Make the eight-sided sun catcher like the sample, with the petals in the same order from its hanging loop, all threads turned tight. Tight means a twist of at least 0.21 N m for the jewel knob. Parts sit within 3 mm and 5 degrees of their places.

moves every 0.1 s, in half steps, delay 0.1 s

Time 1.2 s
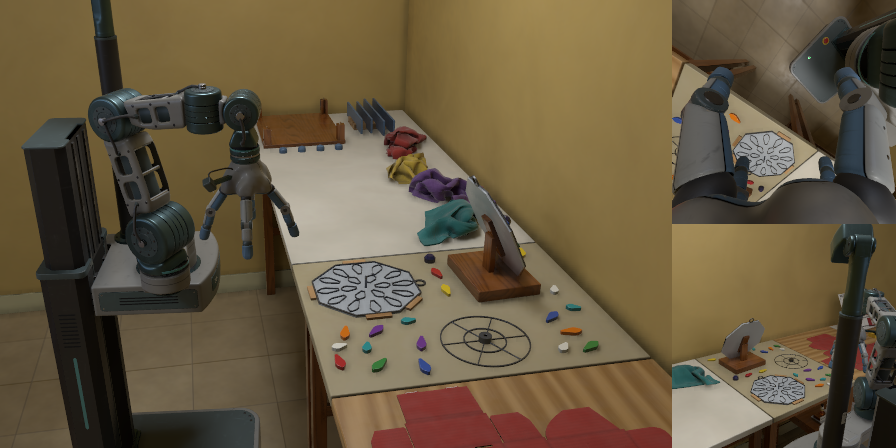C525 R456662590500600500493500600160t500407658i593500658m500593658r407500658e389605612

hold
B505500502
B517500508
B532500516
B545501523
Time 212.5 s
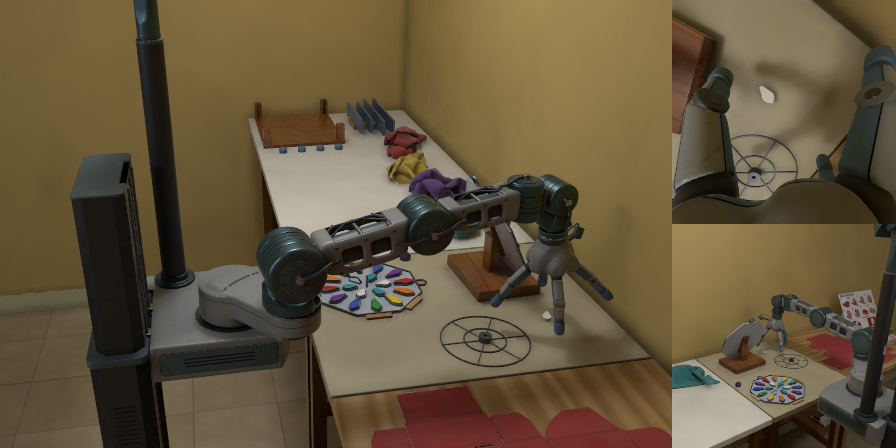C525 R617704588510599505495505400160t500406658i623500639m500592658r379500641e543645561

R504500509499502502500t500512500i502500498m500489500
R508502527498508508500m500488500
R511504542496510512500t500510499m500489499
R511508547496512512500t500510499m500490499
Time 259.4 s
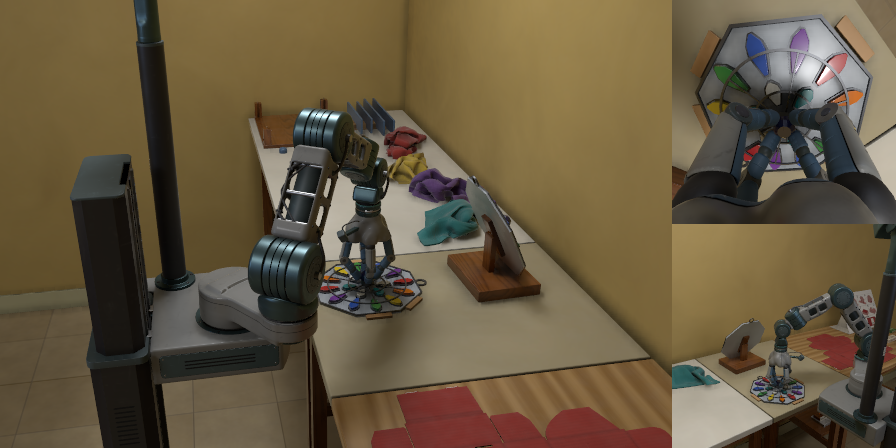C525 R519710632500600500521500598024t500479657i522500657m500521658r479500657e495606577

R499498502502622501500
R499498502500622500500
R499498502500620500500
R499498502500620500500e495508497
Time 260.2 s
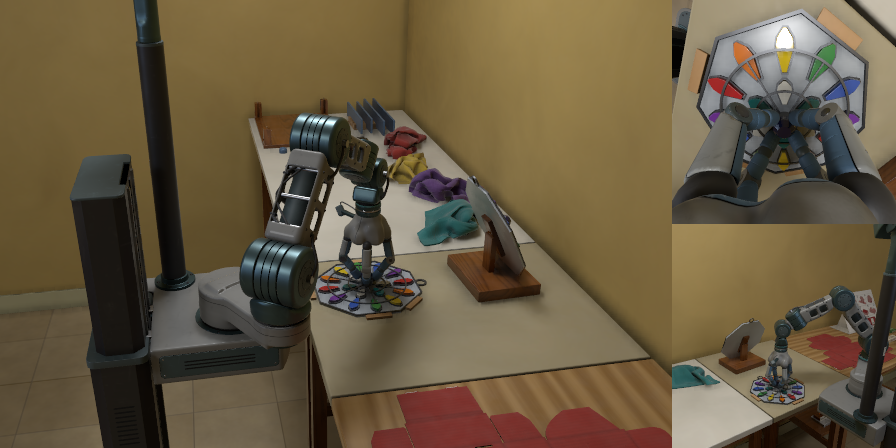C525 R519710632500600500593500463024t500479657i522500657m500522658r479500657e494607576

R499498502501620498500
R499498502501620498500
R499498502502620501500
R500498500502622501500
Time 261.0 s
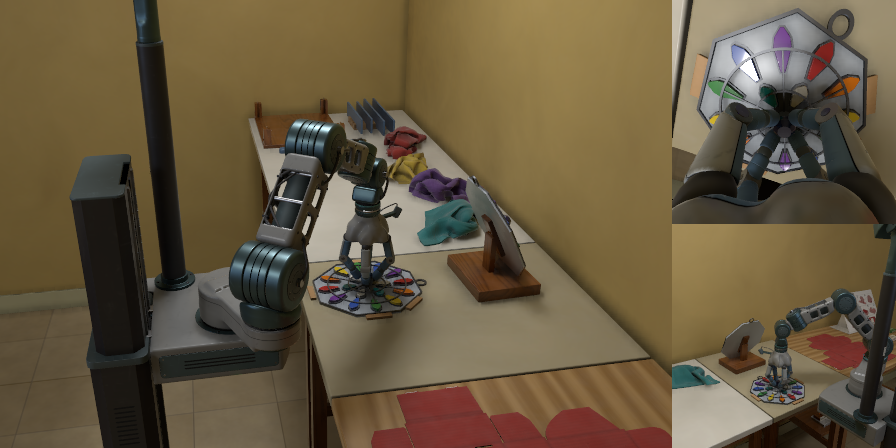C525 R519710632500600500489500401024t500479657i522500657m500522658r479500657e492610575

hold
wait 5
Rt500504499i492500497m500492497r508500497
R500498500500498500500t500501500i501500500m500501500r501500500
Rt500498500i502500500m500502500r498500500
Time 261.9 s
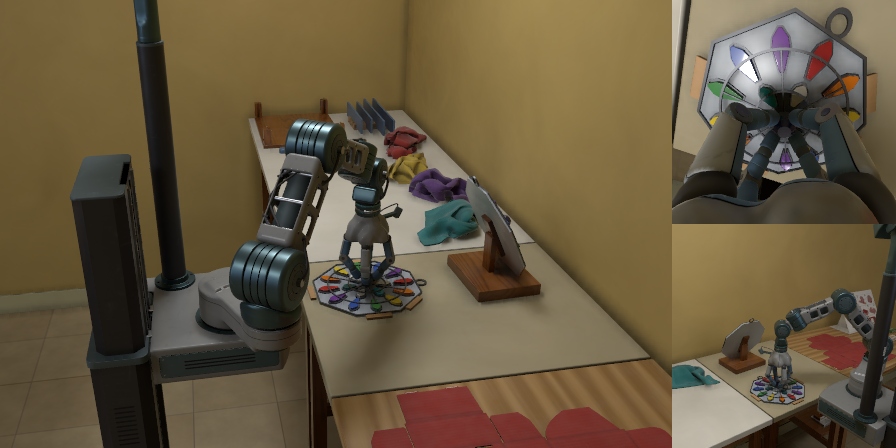C525 R519710632500600500490500401026t500478657i523500658m500523658r478500658e492610575

R500498500500488500500t500496500i504500500m500504500r496500500
R500498500500450500500
R500500500500408500500t500498500
R501502498500384500500m500502500r498500500
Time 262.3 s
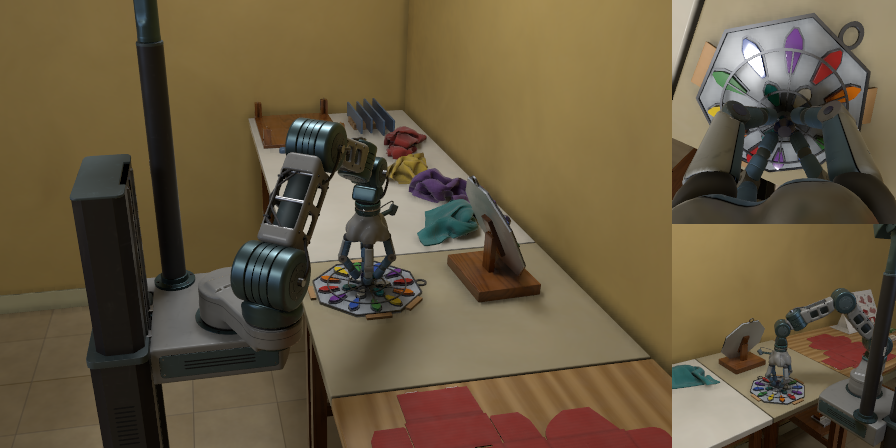C525 R519709633500600500534500406033t500474657i526500658m500526658r475500658e492609576

R501500498500380500500t500499500m500501499
R500498500500380500500
R499500502500380500500e502498501
R500500500500380500500
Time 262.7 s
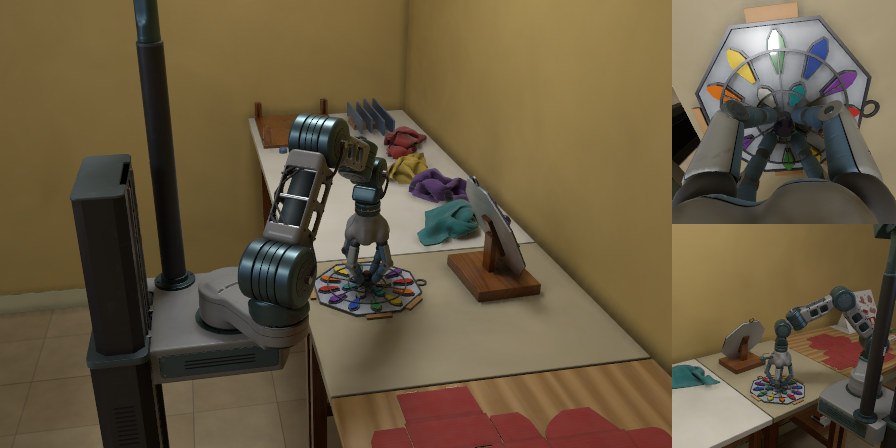C525 R519709633500600500594500465035t500474657i527500658m500527657r473500658e493608576

R499500497500380500500
R500500500500380500500
R502500501500380500500e502500501
R500500500500378500500
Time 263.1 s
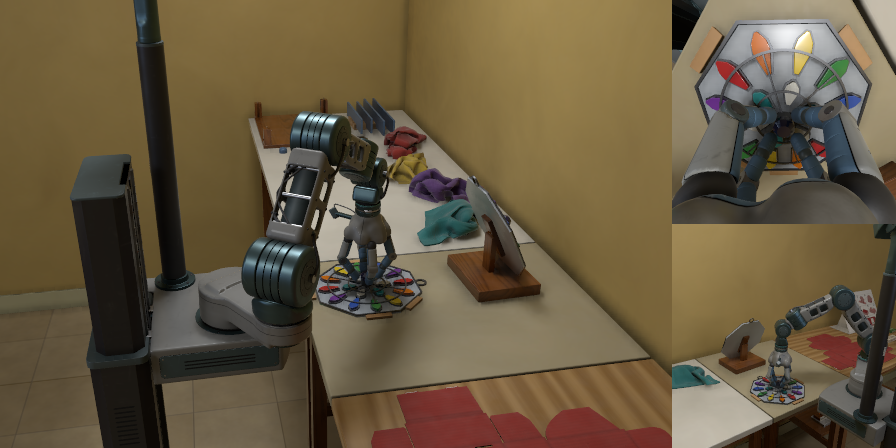C525 R519709633500600500592500539035t500473657i527500658m500527657r473500658e494607576

R498500499500378500500
R500500500498380499500
R502500501498380499500
R500500500500380500500
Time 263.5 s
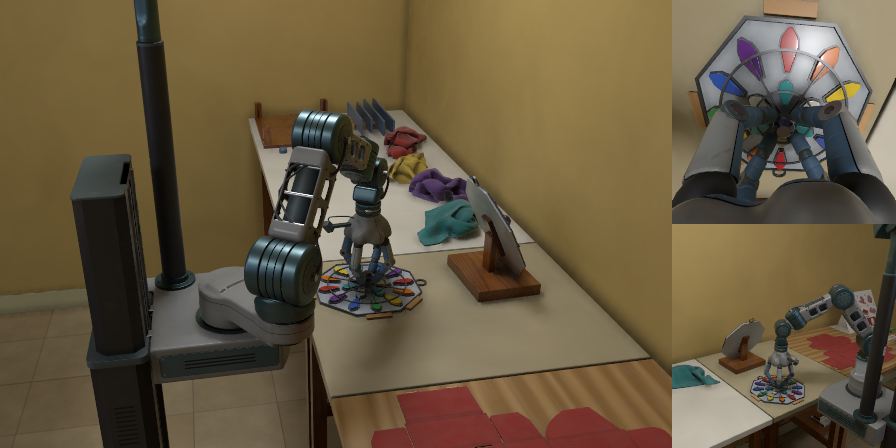C525 R519709632500600500519500598035t500473657i527500658m500527657r473500658e495605577

R500500500500380500500e500500500
R500500500500380500500
R498498499500380500500
R500500500500380500500
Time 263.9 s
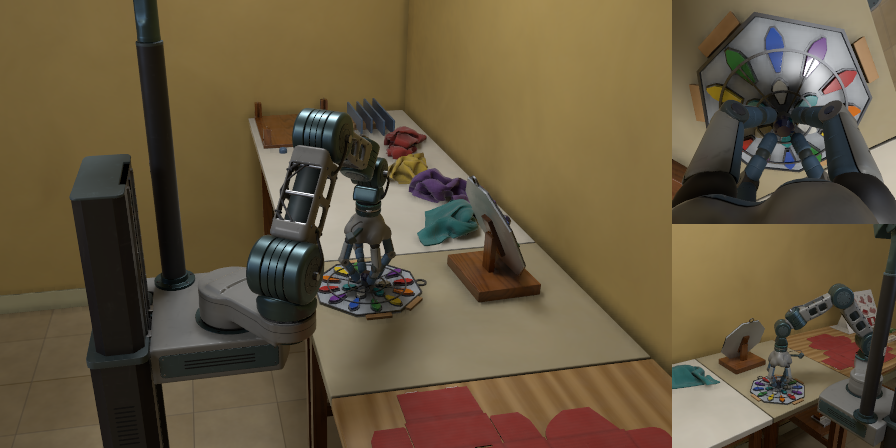C525 R519709632499600500447500585035t500473657i527500658m500527657r473500658e495605577

R500500500501380498500
R500500500501380498500e499502502
R500500500498380499500
R500500500498380499500
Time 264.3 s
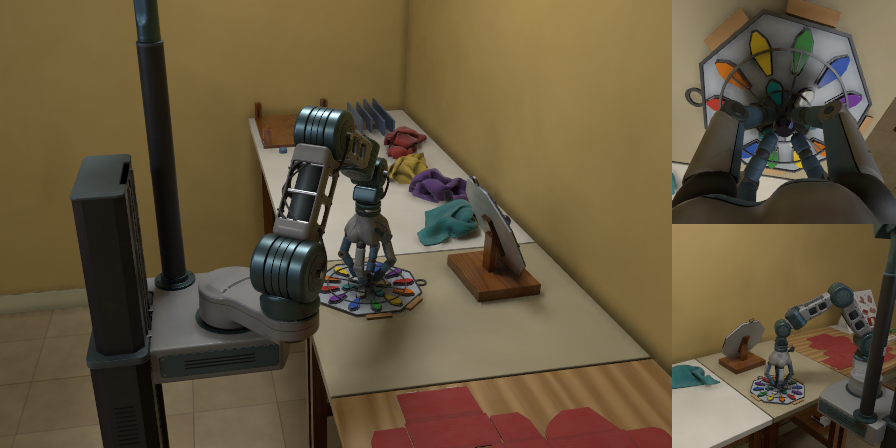C525 R519709632500600500401500515035t500473657i527500658m500527657r473500658e496604577

R500500500500380500500
R500500500500380500500
R500498500500386500500
R500500500500428500500
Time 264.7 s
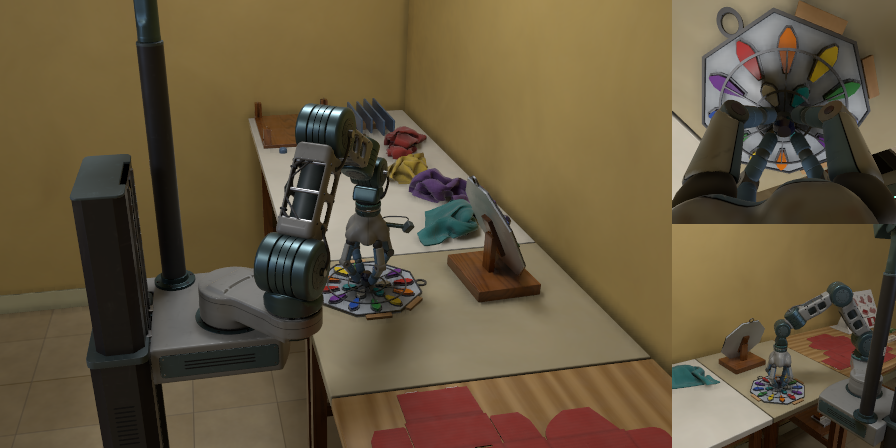C525 R519709632500600500424500435035t500473657i527500658m500527657r473500658e496603578

R500500500500472500500
hold
hold
hold
hold
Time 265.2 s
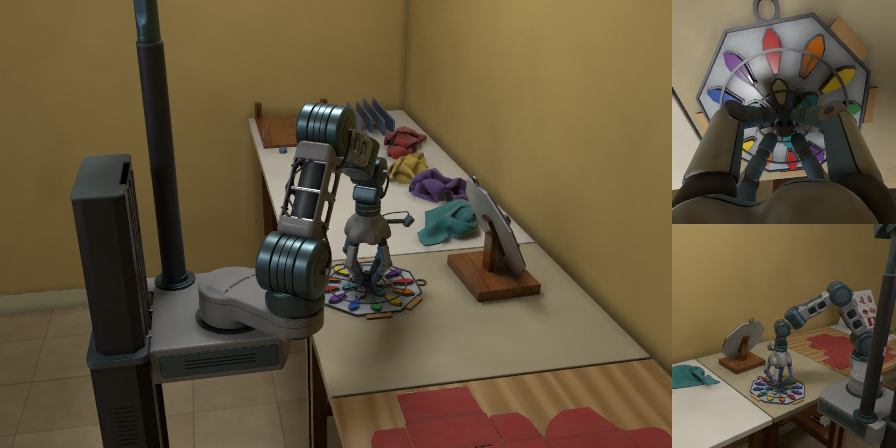C525 R519709633500600500432500426035t500473657i527500658m500527657r473500658e496603578

hold
R500502500
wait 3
Rt500504500i494500500m500495500r505500500
R500500500500502500500
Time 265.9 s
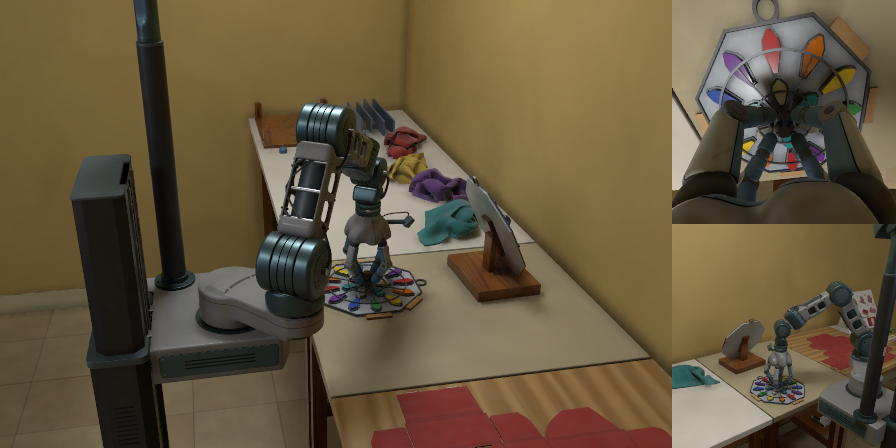C525 R519710633500600500432500426033t500474657i526500658m500526657r474500658e497603578

R501500498500504500500t500504500i494500500r505500500
R500500500500512500500t500504500i499500499m500501500r506500500
R500500500500550500500t500501500i495500498m500497499r504500499e496506495
R498500499500592500500t500505497i489500495m500490496r509500495
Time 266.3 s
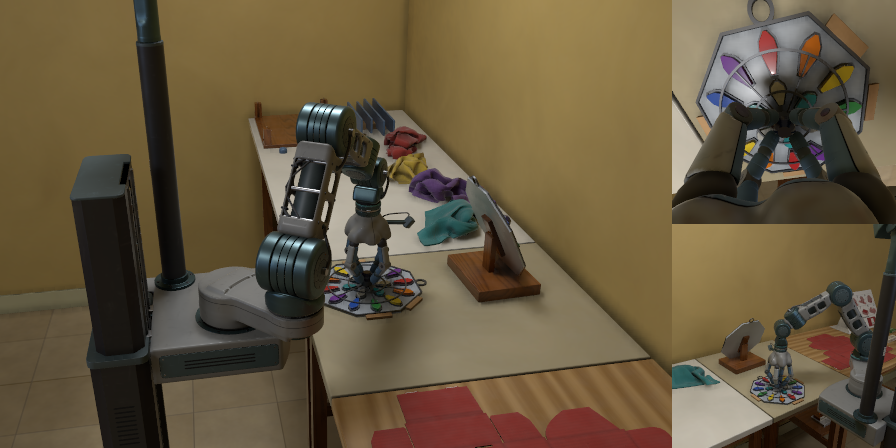C525 R519710633500600500422500438028t500478658i524500658m500525658r478500659e496603578

R499500497500614500500t500507496i483500492m500485493r513500493
R500500500500620500500t500509496i482500492m500485493r516500492
R500498500500620500500i484500492e496506495
R500498500500620500500t500508496
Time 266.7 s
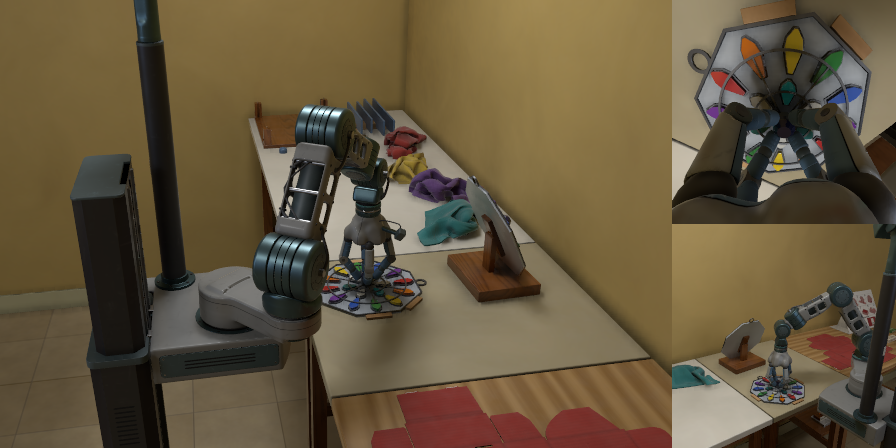C525 R519710632500600500401500517024t500478657i522500658m500522657r479500657e496604577

R500498500500620500500
R500498500500622500500
R500498500500622500500
R500498500500620500500e496506495
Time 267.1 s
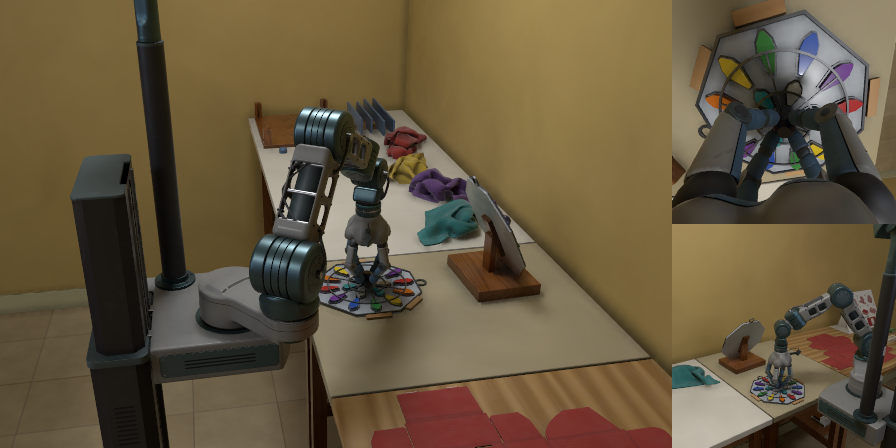C525 R519710632500600500459500591024t500479656i522500657m500522657r479500657e496605577

R500498500500620500500
R500498500500620500500
R500498500500620500500
R500498500500620500500e496504495
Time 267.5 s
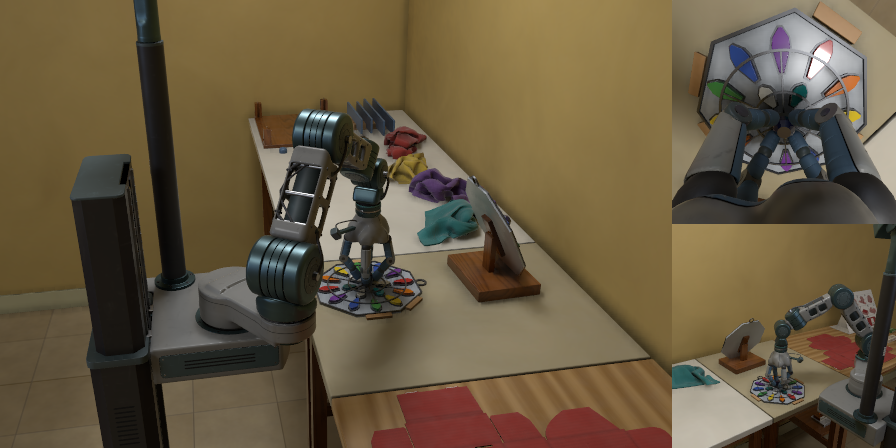C525 R519710632500600500542500591024t500478656i522500657m500522657r479500657e495606577

R500498500500620500500
R500498500500620500500
R500498500500620500500e494506494
R500498500500622500500
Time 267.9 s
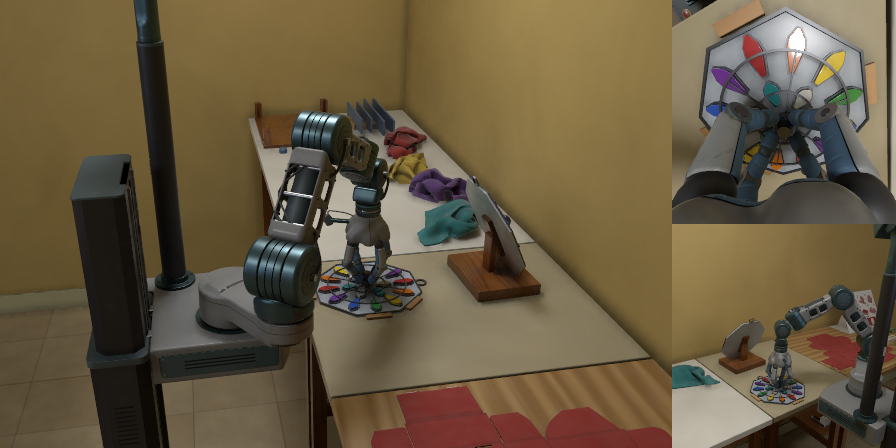C525 R519710632500600500596500527024t500478656i522500657m500522657r479500657e494607576

R500498500500622500500
R500498500500620500500
R500498500501620498500e493504496
R500498500501620498500
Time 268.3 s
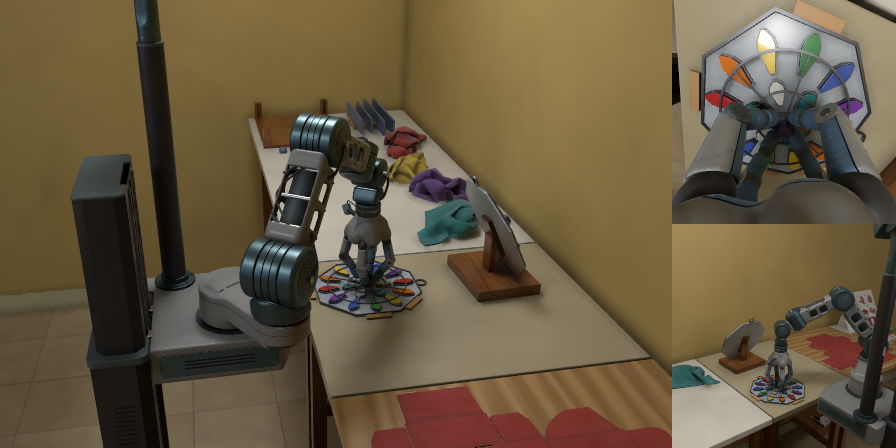C525 R519710632500600500588500453024t500478656i521500657m500522657r479500657e493608576

R500498500502620501500
R500498500502620501500e496508498
R500498500500620500500
R500498500500614500500
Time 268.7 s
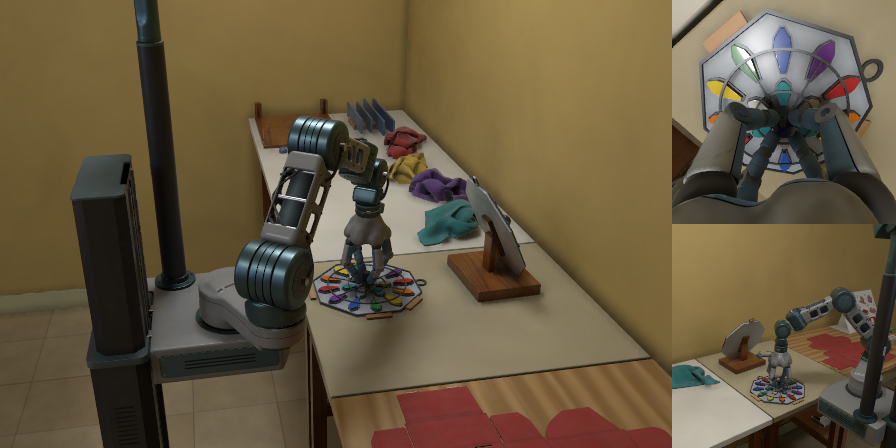C525 R519710632500600500512500401024t500479656i521500657m500522657r479500657e492609576

R500500500500572500500
R500498500500528500500
Rt500506497i487500494m500489495r514500493
Rt500505498i489500495m500491496r511500494
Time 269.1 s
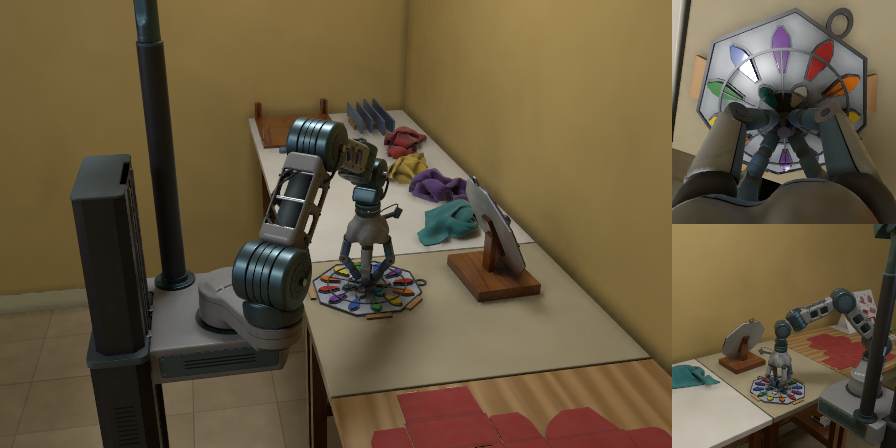C525 R519710632500600500490500401025t500478656i522500657m500522657r479500657e492609576

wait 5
Rt500503499i494500498m500495498r506500498
R500496500500498500500t500499500i499500500m500499500r500500501
Rt500498500i502500500m500502500r498500500
R500498500500488500500t500497500i503500500m500503500r497500500
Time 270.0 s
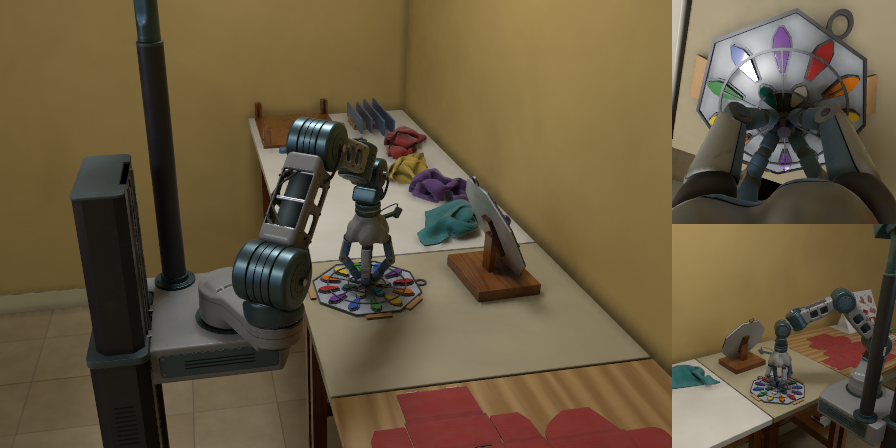C525 R519710632500600500491500400028t500477657i523500658m500523657r477500658e492609576

R500500500500450500500i502500499r498500499
R500500500500408500500t500499500e500500500
R500500500500384500500i502500500r499500500
R500500500500380500500t500499500i502500500m500501500r499500500
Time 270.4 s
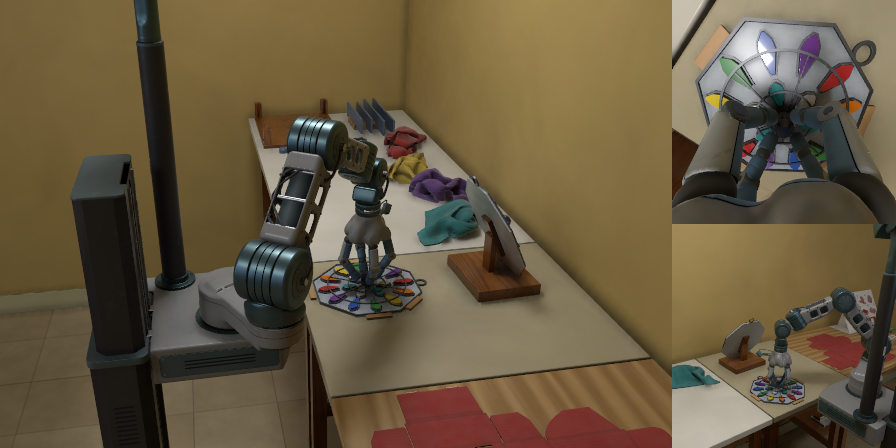C525 R519710632500600500545500411032t500475657i525500657m500525657r475500657e492609576

R500500500500380500500r498500500
R500500500500380500500t500499501m500501500
R500500500500380500500t500499501r499500500e502500501
R500500500500380500500
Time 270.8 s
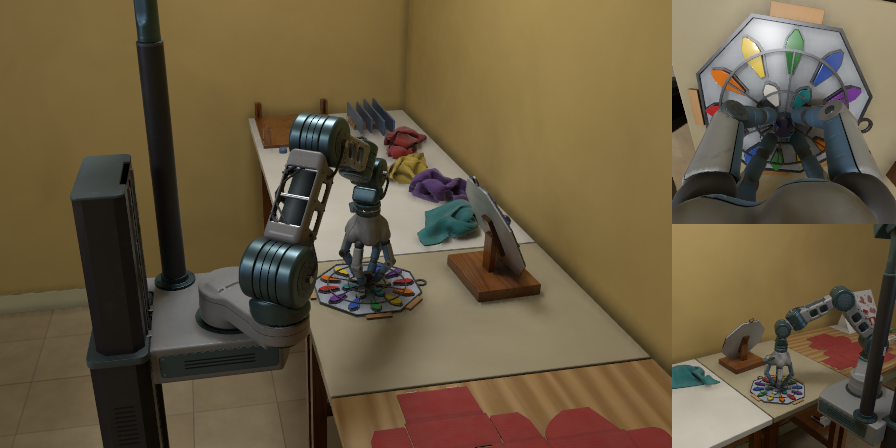C525 R519710633500600500597500476034t500473657i527500657m500526657r473500657e493607576

R500500500500380500500
R500500500500378500500
R500500500500380500500
R500500500500380500500e502498501
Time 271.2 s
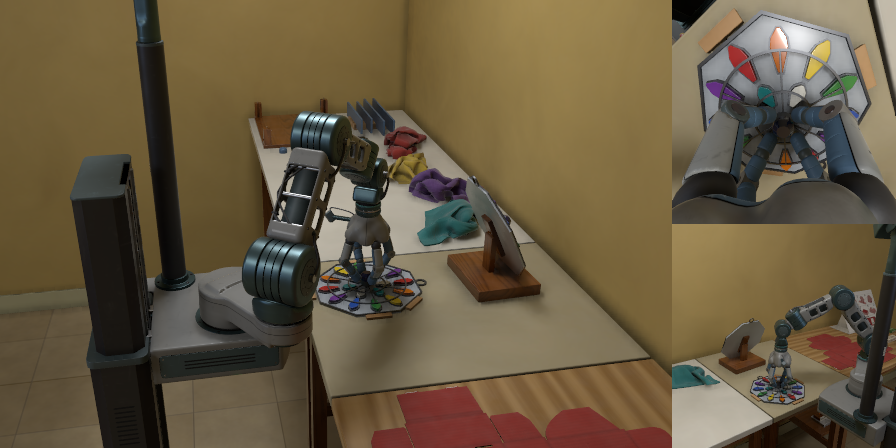C525 R519710632500600500581500558034t500473658i527500657m500526657r473500657e494606576

R500498500498380499500
R498500499498380499500
R500500500500380500500
R500500500500380500500e502498501
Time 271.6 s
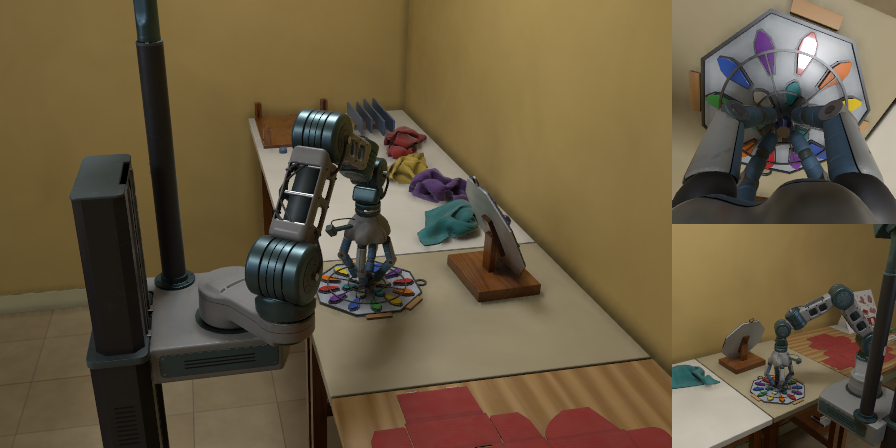C525 R519710632500600500508500600034t500473658i527500657m500526657r473500657e495605577

R500500500500380500500
R500500500500380500500
R500500500500380500500
R500500500501380498500
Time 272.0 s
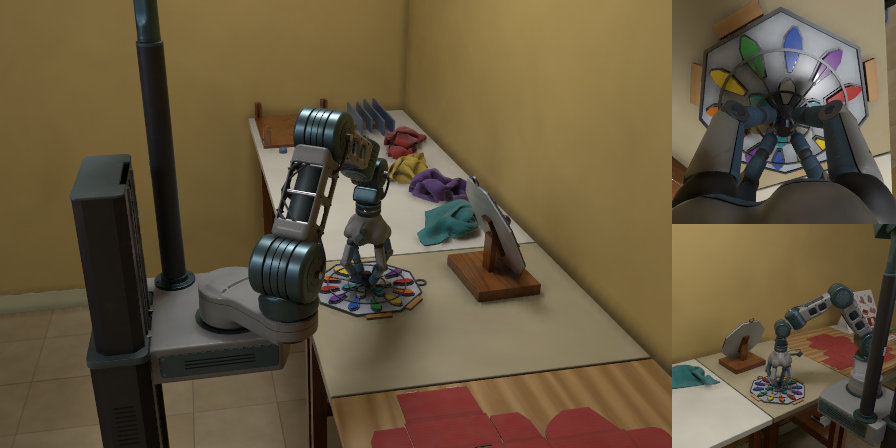C525 R519710632499600500430500571034t500473658i527500657m500526657r473500657e496604577

R500500500501378498500e499502502
R500500500498380499500
R500498500498380499500
R500500500500380500500
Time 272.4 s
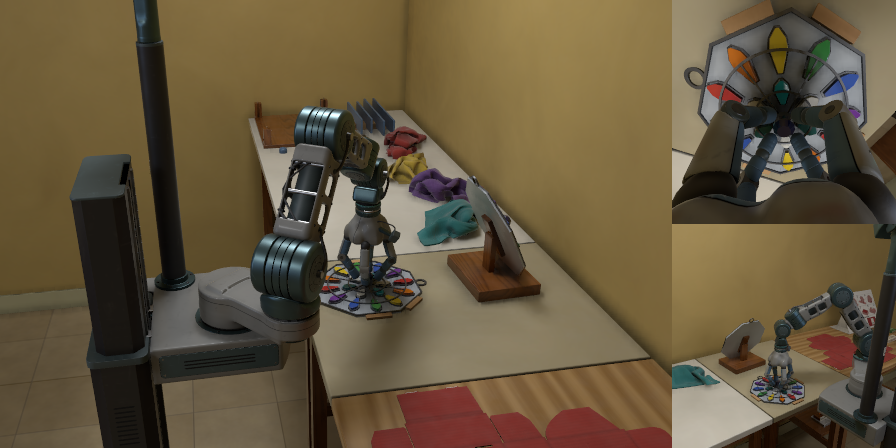C525 R519710633500600500402500481034t500473658i527500657m500526657r473500657e496604578

R500500500500380500500
R501500498500388500500
R500498500500428500500
R500500500500472500500e496504495
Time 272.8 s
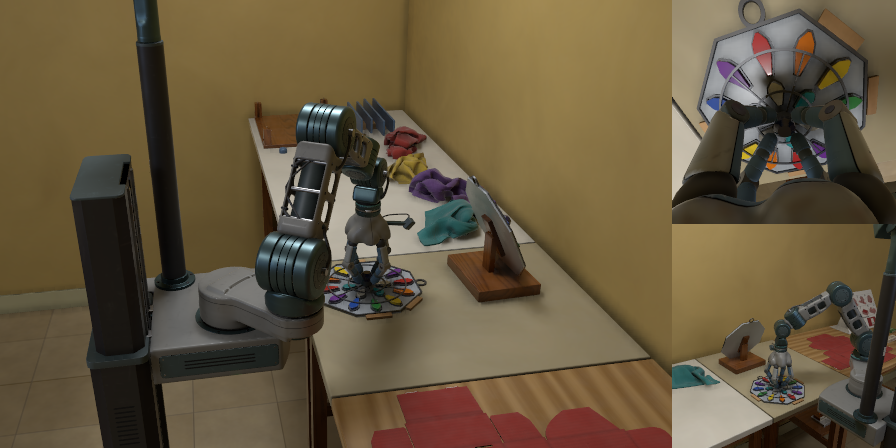C525 R519710632500600500432500426034t500473658i527500657m500526657r473500657e497603578

hold
R498500499500500500500
R500500500
hold
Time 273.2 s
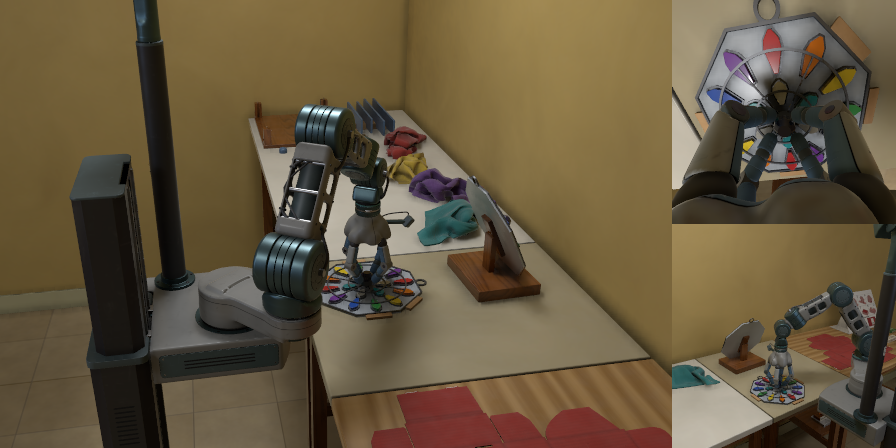C525 R519710633500600500433500426034t500473658i527500657m500526657r473500657e496604578

Rt500505500i495500500m500496500r505500500
R500500500500502500500
R500500500500504500500t500506500i495500500m500496500r505500500
Rt500506500i499500500m500495500r505500500
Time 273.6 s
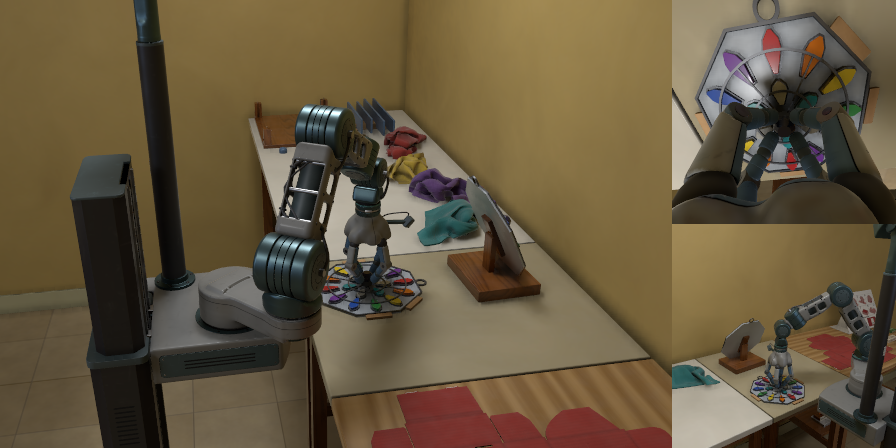C525 R519710632500600500432500427027t500477658i523500658m500524657r477500658e496604578

R500500500500528500500t500502499i498500499m500499499r501500499
R500500500500572500500t500506497i490500496m500491496r509500496
R500500500500604500500t500510494i483500492m500485492r515500492
R500500500500616500500t500512494i482500491m500483492r517500492
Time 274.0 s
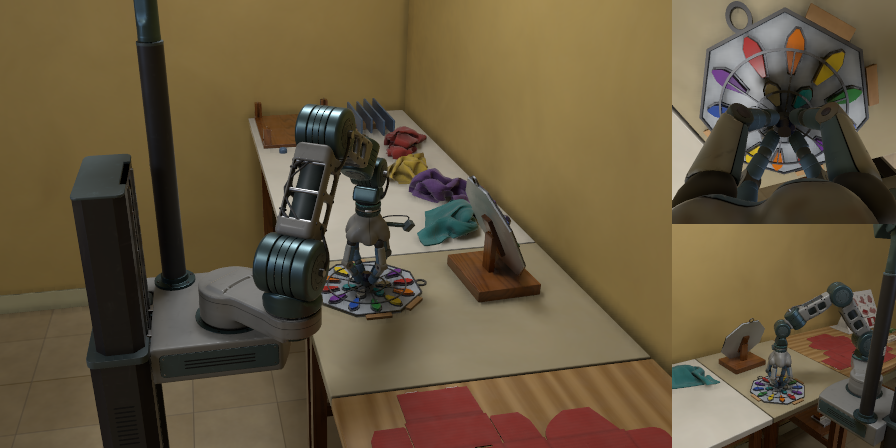C525 R519710632500600500404500472024t500479657i522500657m500522657r479500657e496604578

R500500500500618500500t500512494i481500490m500482491r518500491
R498498499500618500500t500513493i479500489m500480490r520500490e496506495
R498498499500618500500
R497498501500618500500
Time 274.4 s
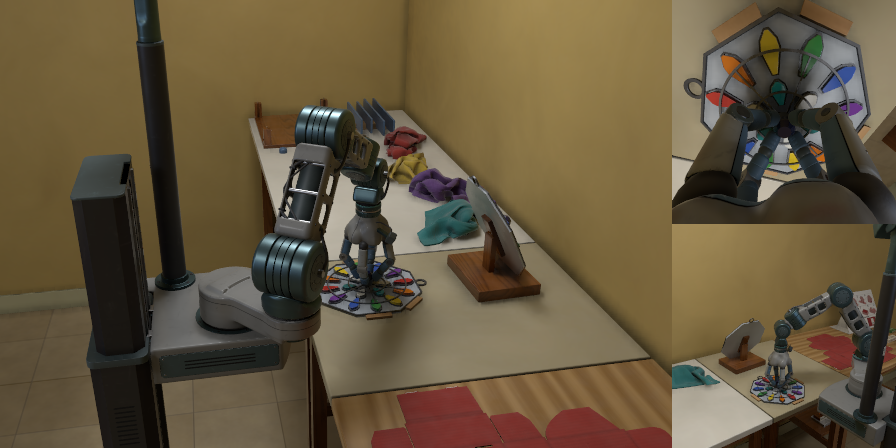C525 R519710632500600500410500544023t500479657i521500657m500522657r479500657e496604577

R499498502500618500500
R499498502500616500500e495508497
R499498502500616500500
R500498500500618500500
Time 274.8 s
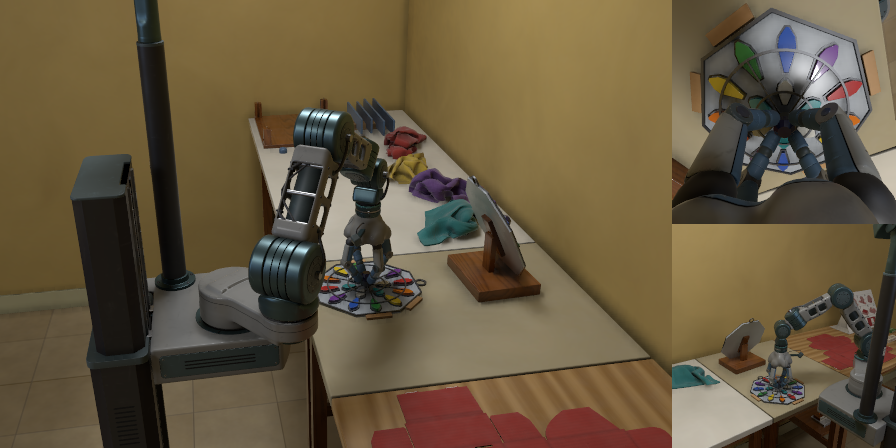C525 R519710632500600500473500596023t500479657i521500657m500521657r479500657e495606577

R501498503500618500500
R501498503500618500500
R501498503500618500500e496506495
R501498503502618501500
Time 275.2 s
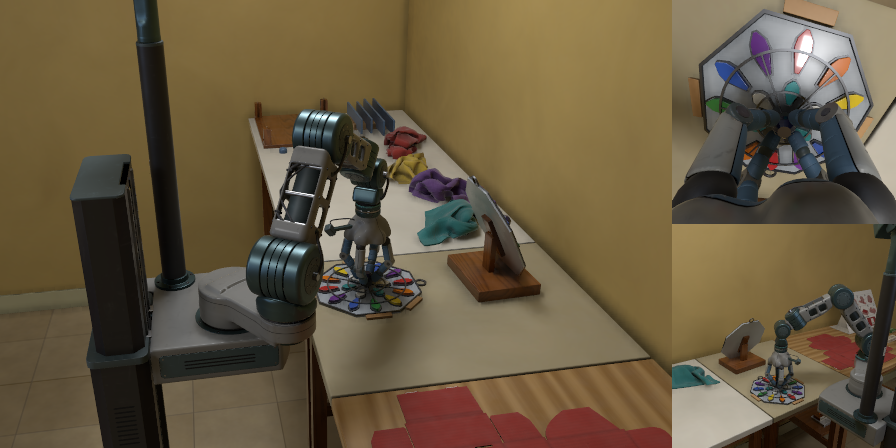C525 R519710632500600499554501584023t500479657i521500657m500521657r479500657e495606577

R501498503503618499500
R501498503500618500500
R501498503500618500500e495506497
R501498503500618500500
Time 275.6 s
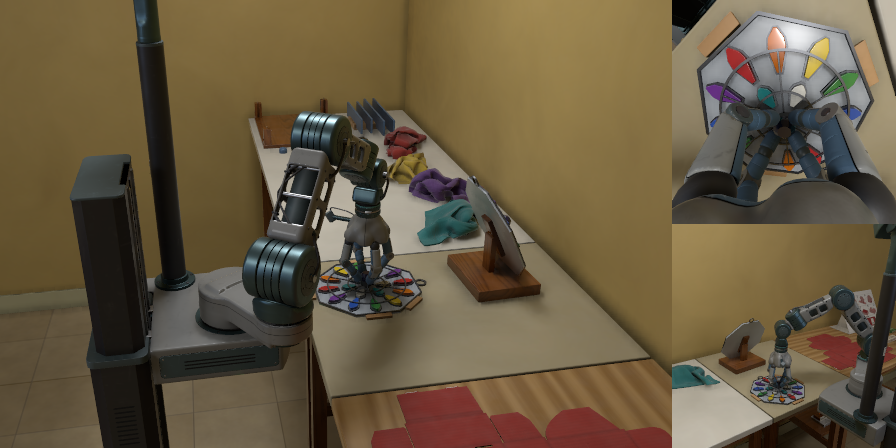C525 R519710632500600500600500506024t500479657i521500657m500521657r479500657e494607576

R502498501501594498500
R502498501500552500500
hold
Rt500513494i482500490r522500488
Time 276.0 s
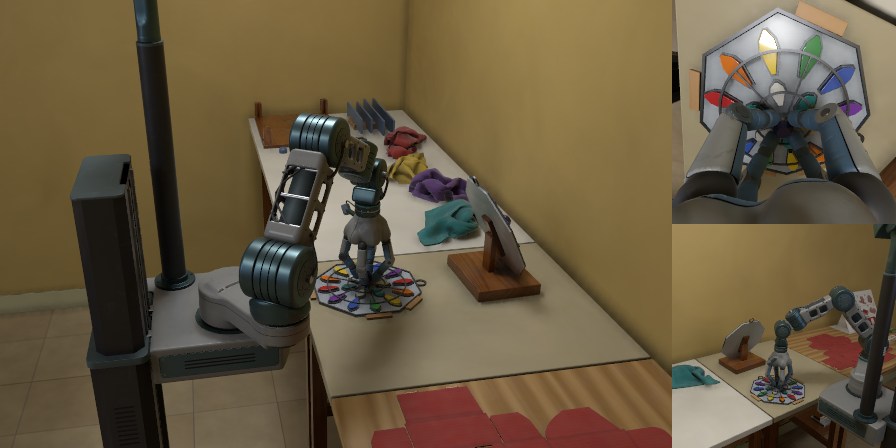C525 R519710632500600500597500474024t500479657i520500657m500522657r478500657e494608576

hold
R500498500502506501500
R500498500502532501500
R500498500500560500500
R502496501500576500500
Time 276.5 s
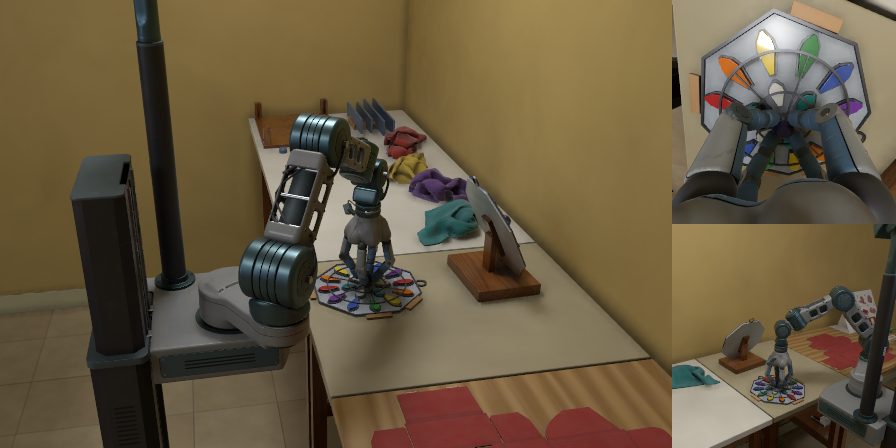C525 R519710632500600500592500461023t500479657i521500657m500522657r478500657e494608576

R502498501500574500500e494506494
R500498500500550500500
hold
hold
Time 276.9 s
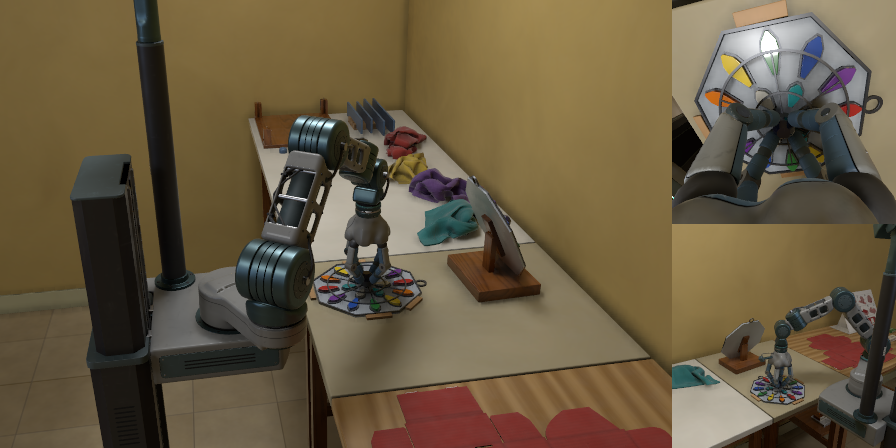C525 R519710632500600500569500427023t500480657i520500656m500522657r478500657e493609576

hold
Rt500506497i491500496m500489495r512500494
R500498500500500500500t500501500i499500500m500499500r499500500
R500496500t500498500i502500500m500502500r498500500
R500492500500500500500t500496500i504500500m500504500r496500500
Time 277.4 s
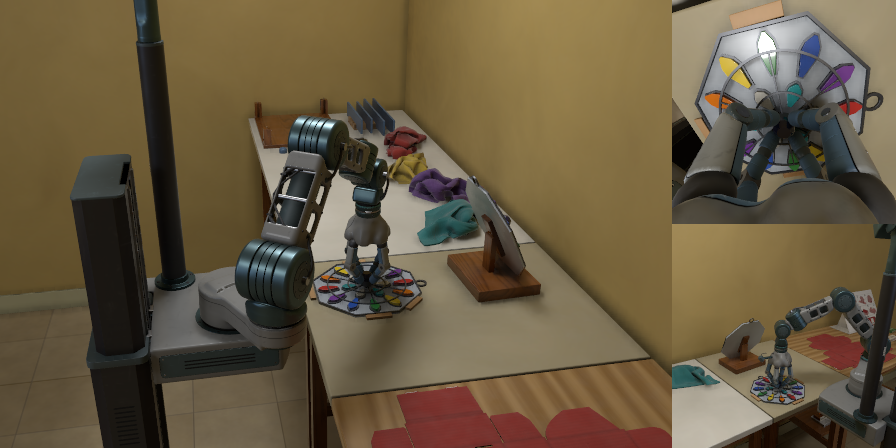C525 R519710632500600500569500428026t500478657i521500657m500523658r476500658e493608576

R500474500t500489500i511500500m500510500r490500500
R499450497500498500500t500482500i517500500m500517499r483500499
R490422493500480500500t500487501i514500501m500513500r487500500
R483404486500458500500t500493500r493500500
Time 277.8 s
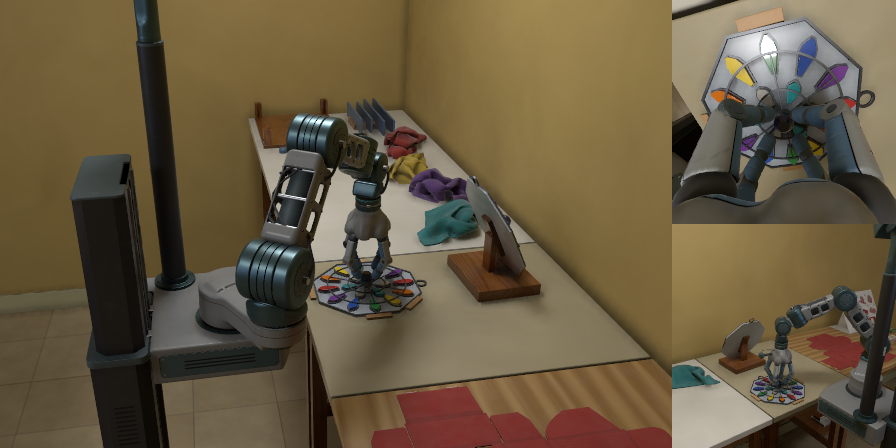C525 R519700632500600501573500432057t500462657i536500657m500537657r462500657e491605572

R475408480500434500500m500502500
R470426475498420499500
R468438476497414501500
R469446477497418501500
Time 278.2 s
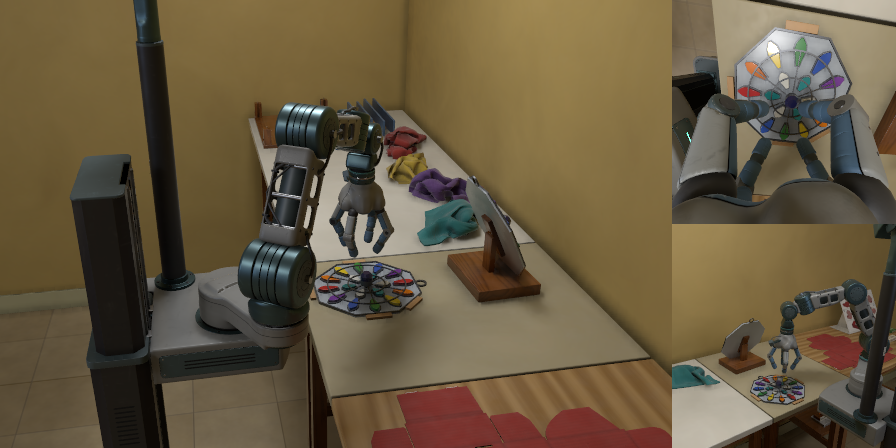C525 R514685628501600501596500470060t500460657i539500658m500539657r460500657e486597563

R476458481499434502500
R483470486499452502500e485494481
R490484493498474499500
R496494498498490499500
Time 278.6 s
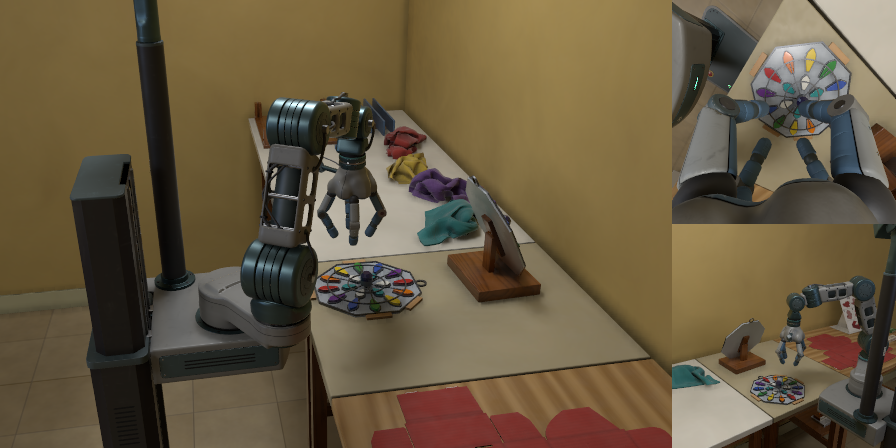C525 R509677624500600501599500513060t500460657i539500658m500539657r460500658e483595558

hold
hold
hold
hold
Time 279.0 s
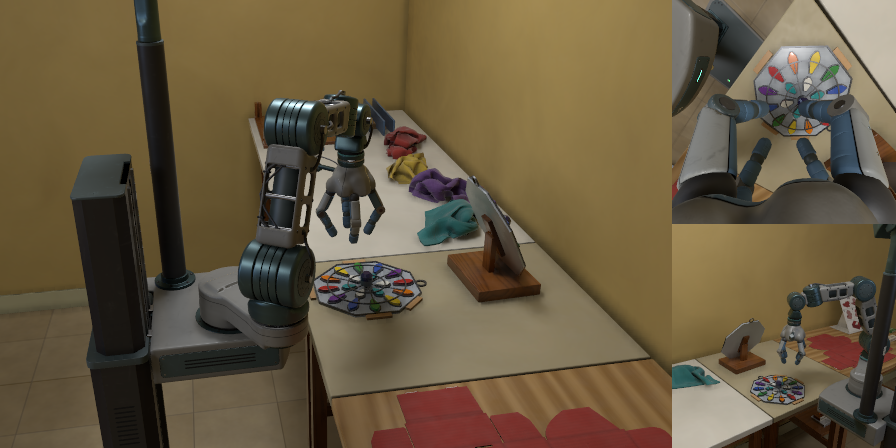C525 R509676624500600500599500515060t500460657i539500658m500539657r460500658e484595559

R500502500
hold
hold
hold
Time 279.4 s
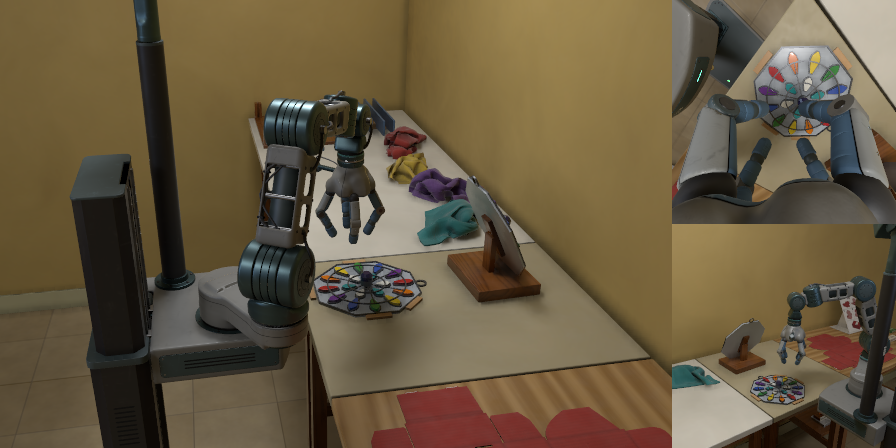C525 R509677624500600500599500515060t500460657i539500658m500539657r460500658e484595559

hold
hold
hold
hold
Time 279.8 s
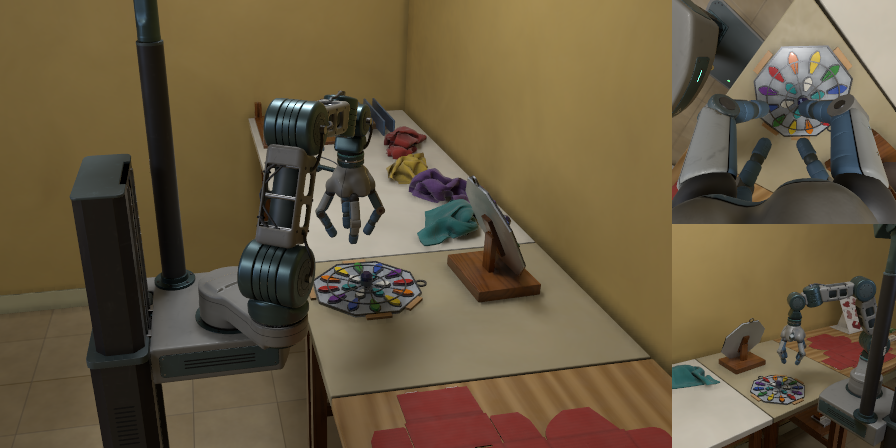C525 R509677624500600500599500515060t500460657i539500658m500539657r460500658e484595559

hold
hold
hold
hold
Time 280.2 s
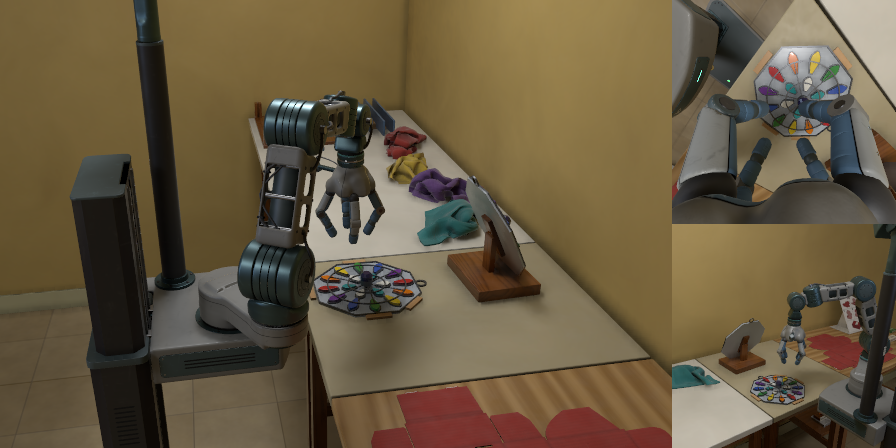C525 R509677624500600500599500515060t500460657i539500658m500539657r460500658e484595559

done
